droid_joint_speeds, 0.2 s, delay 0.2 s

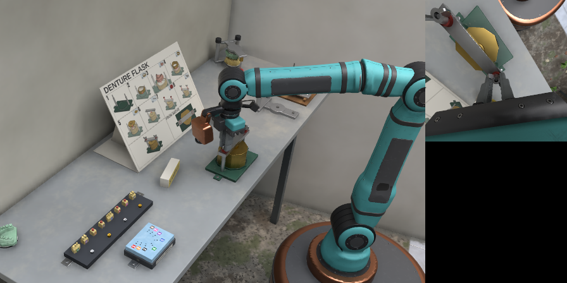R joints -46 -10 109 0 81 -35, 399 354 119, 0 0 -100, -99 15 0, 17. Camera -508 1388 1142, 55 -59 -59, -69 -72 8

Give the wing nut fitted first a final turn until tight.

[0.00, 0.00, 0.00, 0.01, -0.01, 2.00, 0.94]
